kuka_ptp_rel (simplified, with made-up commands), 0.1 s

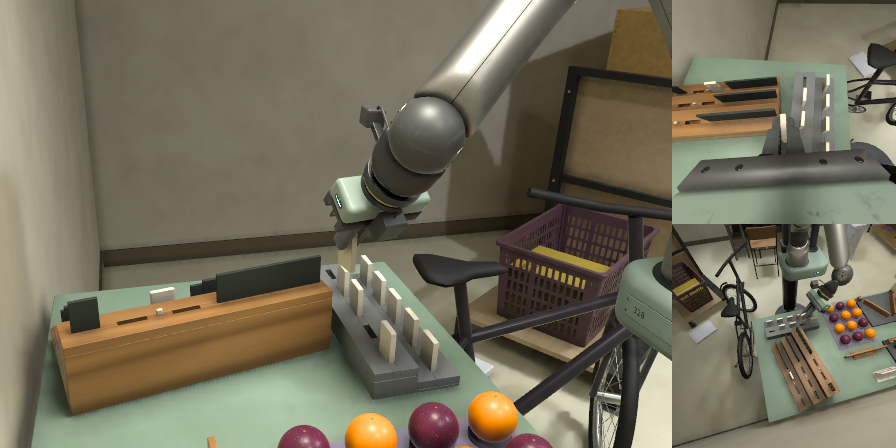R joints 10 29 16 110 118 -56 126, 546 -122 173, 12 -63 -76, -98 -19 0, 7. Torso joints 538. Camera 811 606 501, -30 -88 -37, -95 30 4

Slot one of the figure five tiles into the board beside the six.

PTP_REL {A1 1.18, A2 -0.39, A3 0.14, A4 -0.43, A5 -1.36, A6 2.46, A7 -3.62}
GRIP(0.1)
